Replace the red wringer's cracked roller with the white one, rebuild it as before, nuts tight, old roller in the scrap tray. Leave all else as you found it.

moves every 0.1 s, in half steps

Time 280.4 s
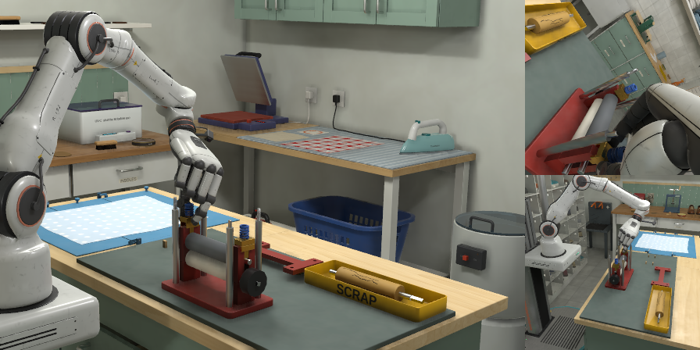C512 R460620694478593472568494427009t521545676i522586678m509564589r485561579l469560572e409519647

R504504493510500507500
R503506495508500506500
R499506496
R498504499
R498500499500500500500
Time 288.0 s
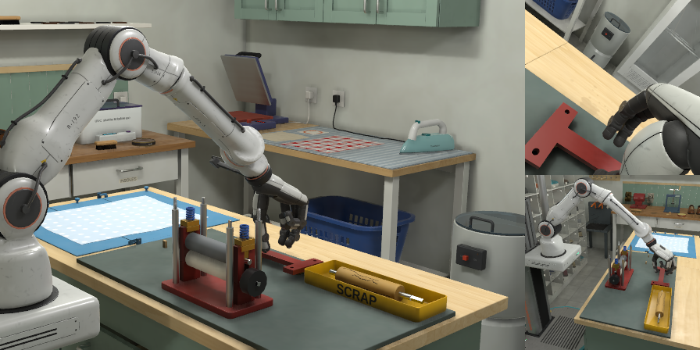C512 R509647732500600500573500569046t521533677i534600678m509600678r486557594l470556585e429526642

R499526498
R499532498
R499528498
R499516496
hold
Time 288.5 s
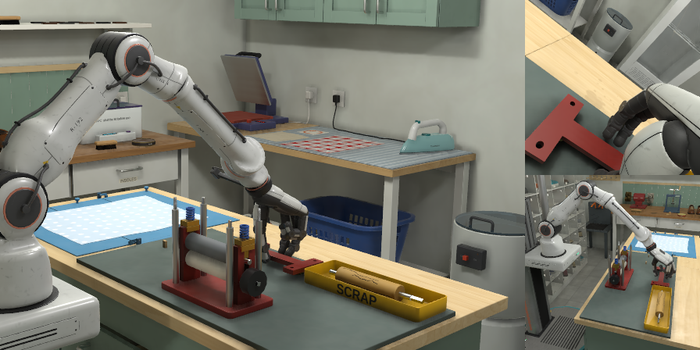C512 R509654732500600499573501569046t521533677i534600678m509600678r486557594l470556585e432529644

hold
hold
Rt500503500i500498500m500498500
Rt500509500i500492500m500492500
Rt500512500i500489500m500488500
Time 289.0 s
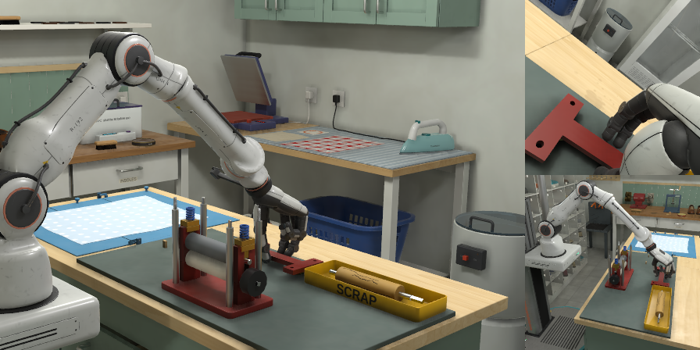C512 R509654732500600499573501569035t521539677i534595678m509595678r486557594l470556585e431529644

Rt500512500i500489500m500488500
Rt500503500i500496500m500497500
Rt501510496i499497498m499497497r500500498l501500498
Rt502524491i498492496m499491495r500500496l501500496
Rt504533487i498486495m499486493r500500496
